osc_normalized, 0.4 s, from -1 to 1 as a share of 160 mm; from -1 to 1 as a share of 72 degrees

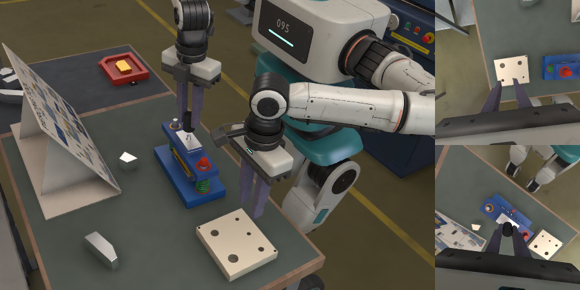R 431 42 1033, 0 0 -100, -45 89 0, 26. L 440 321 1008, 0 0 -100, 0 -100 0, 33. Base. Camera 830 757 1634, -43 -64 -64, -85 52 7

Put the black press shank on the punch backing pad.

[0.003, 0.018, -0.030, 0.000, 0.000, 0.000, 1.00, 0.000, 0.000, 0.000, 0.000, 0.000, 0.000, 0.49, 0.000, 0.000, 0.000]
